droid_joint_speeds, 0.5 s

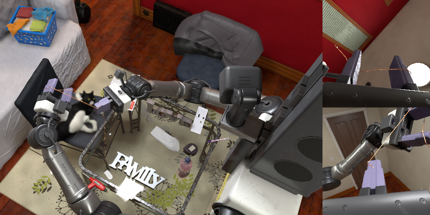R joints 52 17 -40 104 -104 29 -15, 573 41 1595, 38 91 17, 93 -38 -3, 0. L joints 67 17 -33 69 -66 50 -107, 703 59 1646, 30 -95 12, 54 28 80, 53. Torso joints 732. Base. Camera 191 420 2482, 19 -47 -86, -88 -46 6

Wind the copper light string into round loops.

[-0.19, -0.40, 0.43, -0.43, 1.27, 0.55, -1.38, 1.00, 0.28, -0.13, 0.07, 0.16, -0.07, 0.52, -1.31, 0.43, 0.002, 0.000, 0.000, 0.000]
